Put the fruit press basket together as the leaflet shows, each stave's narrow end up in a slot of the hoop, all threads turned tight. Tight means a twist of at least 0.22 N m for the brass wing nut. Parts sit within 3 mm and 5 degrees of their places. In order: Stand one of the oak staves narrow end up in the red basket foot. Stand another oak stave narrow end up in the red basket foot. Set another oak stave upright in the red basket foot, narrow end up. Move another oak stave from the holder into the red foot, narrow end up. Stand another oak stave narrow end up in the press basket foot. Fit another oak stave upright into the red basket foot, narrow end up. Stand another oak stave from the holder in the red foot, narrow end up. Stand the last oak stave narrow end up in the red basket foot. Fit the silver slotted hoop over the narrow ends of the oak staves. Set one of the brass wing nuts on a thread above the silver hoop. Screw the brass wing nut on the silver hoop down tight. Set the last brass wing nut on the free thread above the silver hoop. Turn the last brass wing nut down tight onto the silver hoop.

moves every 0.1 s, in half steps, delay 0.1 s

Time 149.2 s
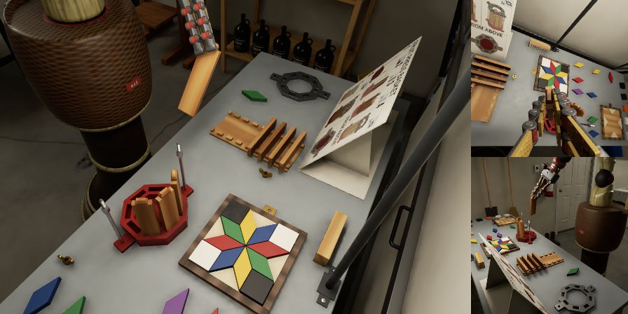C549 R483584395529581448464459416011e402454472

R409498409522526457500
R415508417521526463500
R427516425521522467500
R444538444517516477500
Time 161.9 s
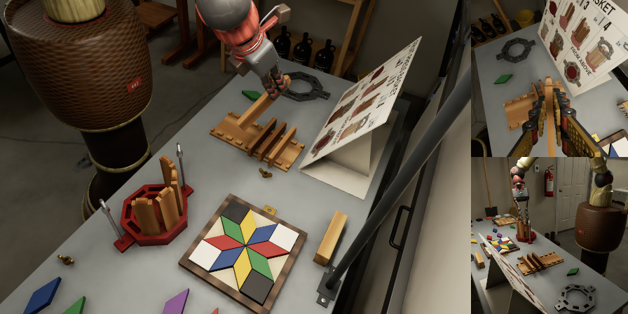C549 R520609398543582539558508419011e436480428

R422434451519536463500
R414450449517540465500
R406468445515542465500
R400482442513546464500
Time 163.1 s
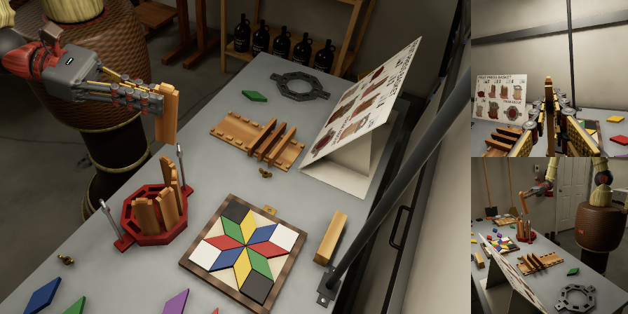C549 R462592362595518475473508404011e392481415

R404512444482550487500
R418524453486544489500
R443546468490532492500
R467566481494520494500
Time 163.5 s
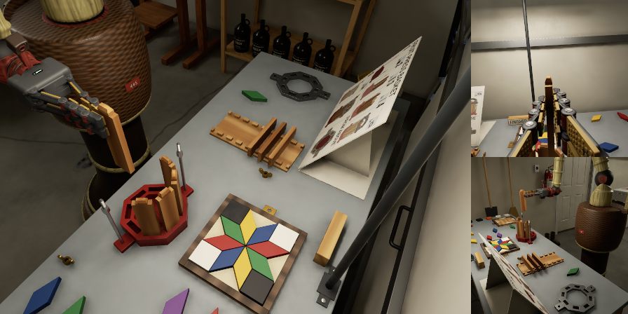C549 R440596349580503440440501420011e384492407

R486586493
R496596500
R498600504
R500598504
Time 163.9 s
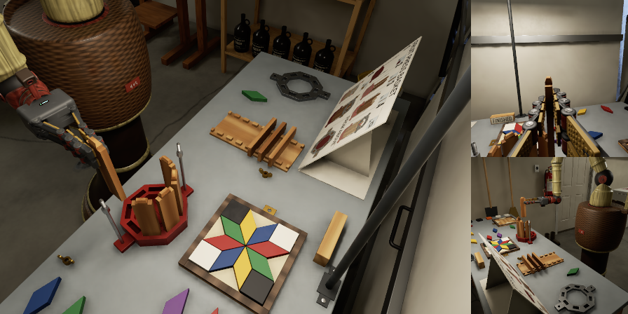C549 R438614347577500436436501423011e384512395

R500588504500502502500
R500574504
R500550504
R500530504
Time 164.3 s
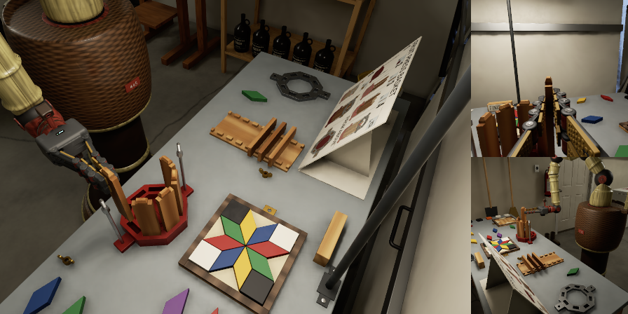C549 R438632347576501435435500424011e384528389

R500510504
Re499508474
Re499504476
hold
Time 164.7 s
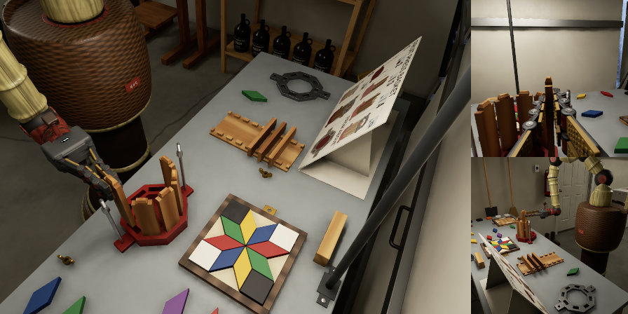C549 R438635347576501435435500424011e384530386

hold
R500498502
R502502502
R504508500
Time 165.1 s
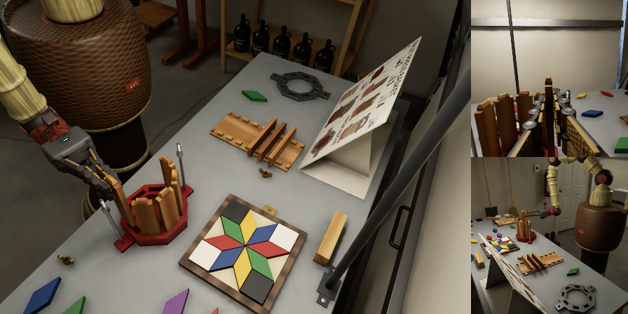C549 R438635347576501435435500424011e384531386

R506512498500498500500
R506516498
R504518500
R502522502
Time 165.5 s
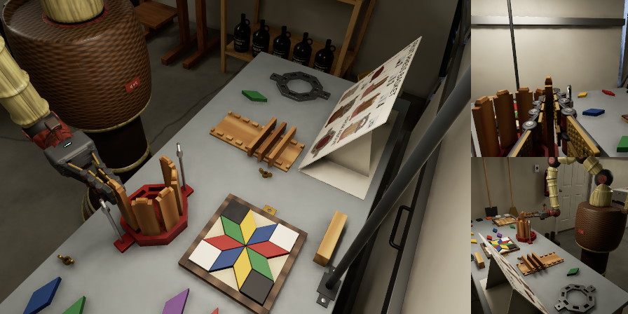C549 R439639346577501436436500423011e385534385

R500524504
R500522504
R500520502
R500514502
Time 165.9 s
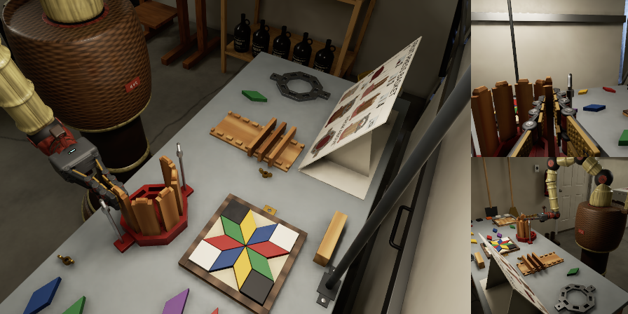C549 R439644346577501436436500423011e386540383

R498508504
R498502504
hold
hold
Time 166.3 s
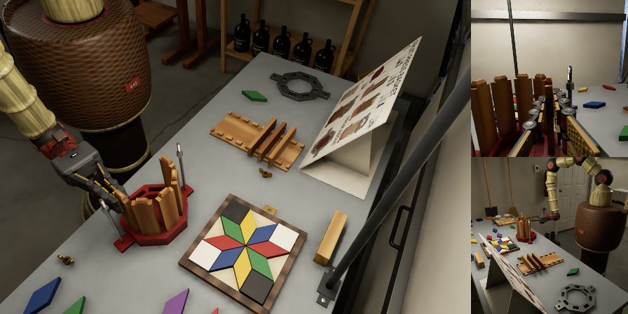C549 R439646346577501436436500423011e385542383

hold
R500496502500500500510
R500496502500500500508
hold
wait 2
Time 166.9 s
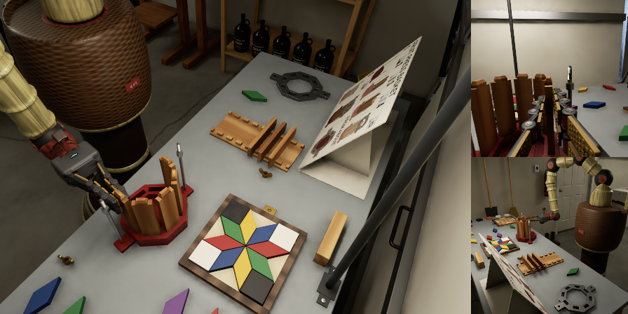C549 R439646346577501436436501423016e385541383

hold
hold
R500488504
R500478504
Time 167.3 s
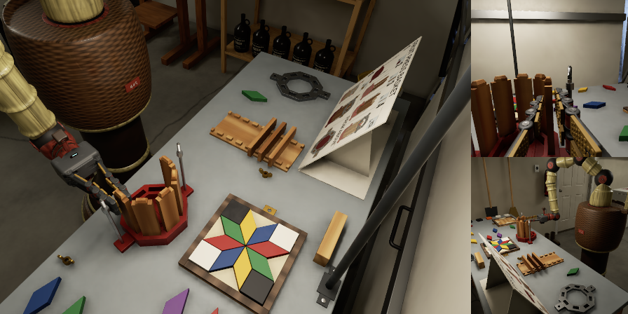C549 R439646346577501436436500423019e386541383

R500460502
R500446502
R500434502
R502432506500496500500
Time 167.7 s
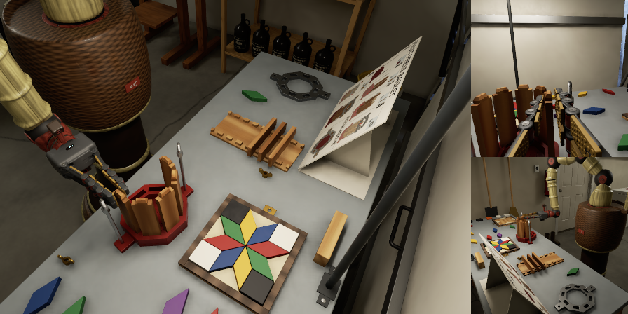C549 R439638346576501436436501424019e386534385

R515434515504488498500
R533440525508476498500
R556446542514462497500
R570452555518450497500
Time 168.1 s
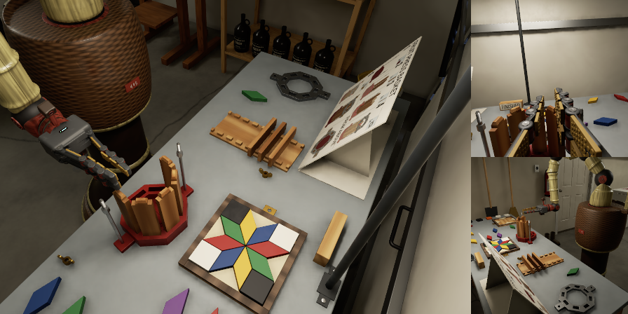C549 R446625351585504448448506415019e386517390

R578454561522444499500
R580454563522442501500
R582454563522442505500
R580456563522444509500
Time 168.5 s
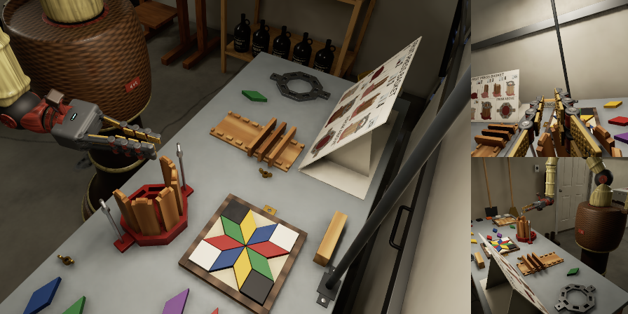C549 R462616363599510486484521403019e392506394

R578454563513446519500
R574456561503448526500
R572456559493450532500
R572458559489452536500
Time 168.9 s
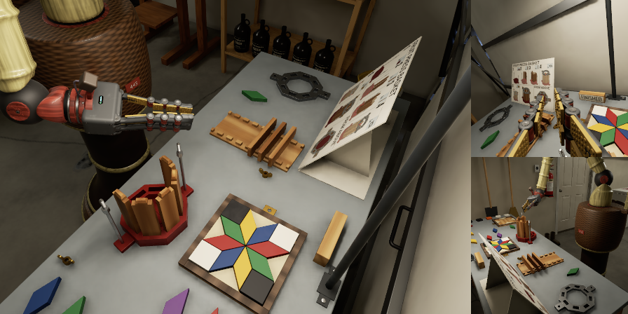C549 R477608375594527522515525404019e403493402

R572460559489452536500
R570464557489450536500
R568478555487452536500
R568492553483456535500
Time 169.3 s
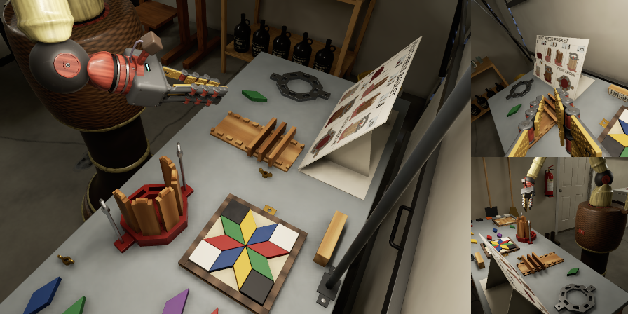C549 R490602385575549545538524411019e412484411

R566512554481460537500
R564526552479464537500
R562546550475468539500
R560562548470470541500
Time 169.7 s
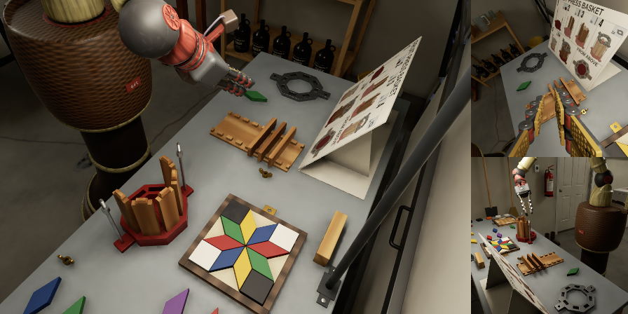C549 R505607397540575553557525422019e431483421

R560572546468472541500
R560574546468472541500
R560576548467472537500
R562578548463472531500
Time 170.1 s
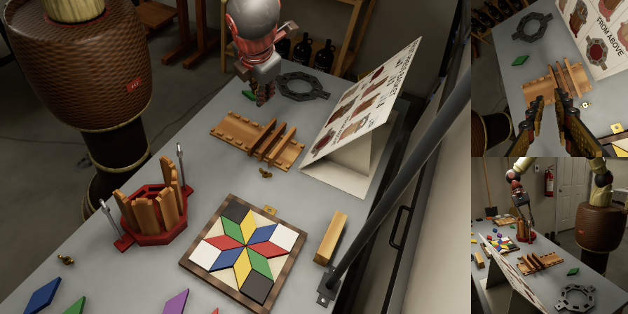C549 R518623406505592538565526429019e451490429

R562582548457474520500
R564584550454476512500
R566584550452476508500
R564582548452476506500
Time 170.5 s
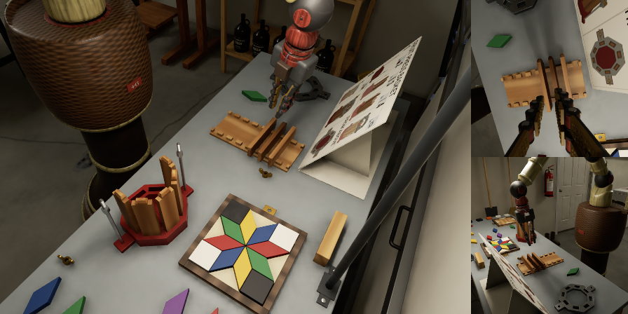C549 R531639415490599511574515435019e465498439

R559572540458478506500
R547558532466482507500
R529540519476488505500
R514524511486494501500
